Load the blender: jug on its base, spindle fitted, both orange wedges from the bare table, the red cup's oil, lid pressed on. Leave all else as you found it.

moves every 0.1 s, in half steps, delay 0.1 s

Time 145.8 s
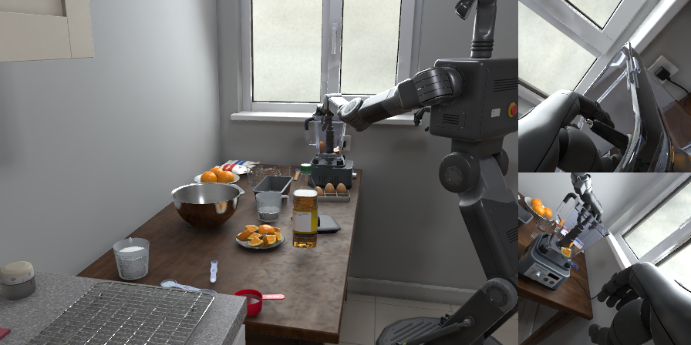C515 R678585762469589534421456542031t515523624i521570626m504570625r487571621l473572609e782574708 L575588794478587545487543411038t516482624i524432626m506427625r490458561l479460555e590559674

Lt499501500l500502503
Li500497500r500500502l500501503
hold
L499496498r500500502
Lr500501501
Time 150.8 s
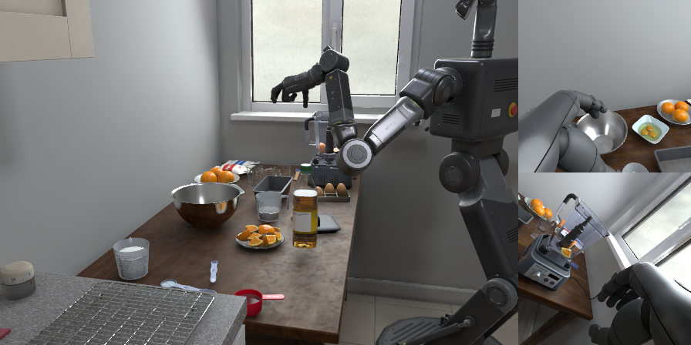C515 R678585762469589534421456542031t515523624i521570626m504570625r487571621l473572609e782573708 L526546645485581557598519500090t515506625i524401626m506401625r490459565l478461559e576582583

L477548403507476492500
L477550403507476492500
L476552405507474492500
L476554405507472492500
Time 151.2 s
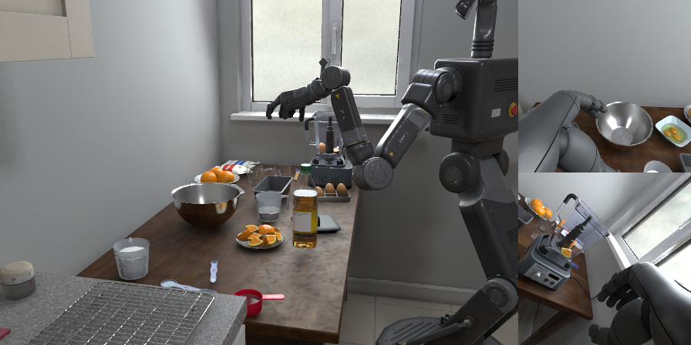C515 R678585762469589534421456542031t515523624i521570626m504570625r487571621l473572609e782573708 L522556624478577560597513518090t515506625i524401626m506401625r490459565l478461559e589592581

L478552409506474493500
L479554411506474493500
L481554410506472493500
L480554413503470492500
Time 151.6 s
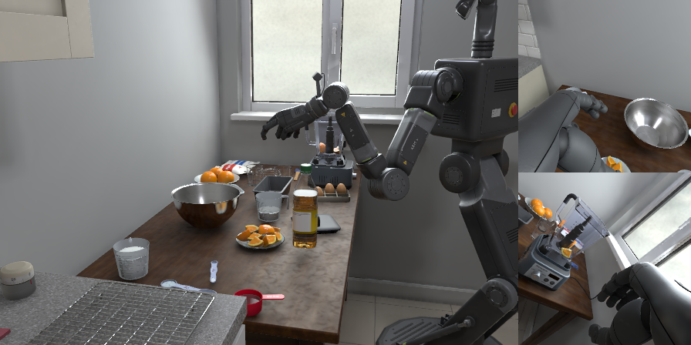C515 R678585761469589534421456542031t515523624i521570626m504570625r487571621l473572609e782573708 L517567603471575559592506538090t515506625i524401626m506401625r490459565l478461559e599598581

L480556413501470493500
L480558413501470493500
L480558414501470493500
L480558414501468493500
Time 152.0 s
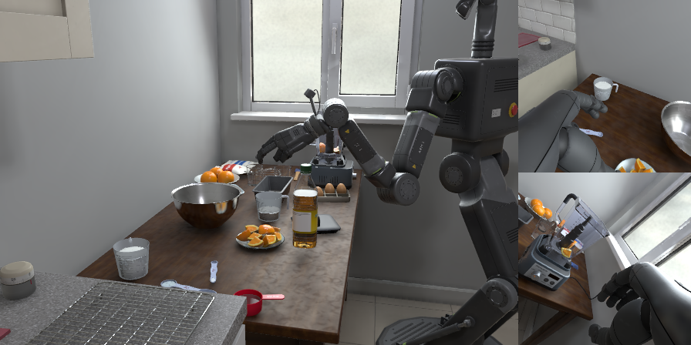C515 R678585762469589534421456542031t515523624i521570626m504570625r487571621l473572609e782573708 L512580584462576553582500557090t515506625i524401626m506401625r490459565l478461559e605600581

L481558416501466493500
L479560417499466494500
L481562421497466493500
L481564421497466493500
